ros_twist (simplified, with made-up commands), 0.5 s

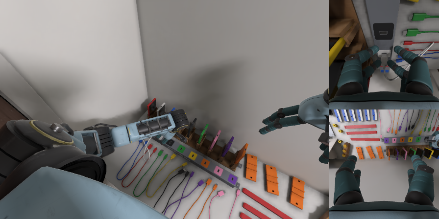R 453 -110 427, 0 0 -100, 0 100 0, 112, tips 19 -66 131, 19 66 131, -19 66 131, -19 -66 131. L 442 280 62, 0 36 -93, -100 0 0, 31, tips 19 28 131, 19 -19 131, -19 -14 131, -19 15 130. Base. Camera 117 44 771, 52 36 -78, 57 -82 0

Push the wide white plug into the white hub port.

right_twist: {linear: {x: 0.000, y: 0.000, z: 0.000}, angular: {x: 0.00, y: 0.00, z: 0.00}}
right_gripper: {position: 0.112}
right_thumb: {thumb_x: 0.000, thumb_y: 0.000, thumb_z: 0.000}
right_index: {index_x: 0.000, index_y: 0.000, index_z: 0.000}
right_middle: {middle_x: 0.000, middle_y: 0.000, middle_z: 0.000}
right_ring: {ring_x: 0.000, ring_y: 0.000, ring_z: 0.000}
left_twist: {linear: {x: -0.002, y: 0.005, z: -0.014}, angular: {x: 0.00, y: 0.00, z: 0.00}}
left_gripper: {position: 0.031}
left_thumb: {thumb_x: 0.000, thumb_y: 0.000, thumb_z: 0.000}
left_index: {index_x: 0.000, index_y: 0.000, index_z: 0.000}
left_middle: {middle_x: 0.000, middle_y: 0.000, middle_z: 0.000}
left_ring: {ring_x: 0.000, ring_y: 0.000, ring_z: 0.000}
cmd_vel: {linear: {x: 0.000, y: 0.000}, angular: {z: 0.000}}
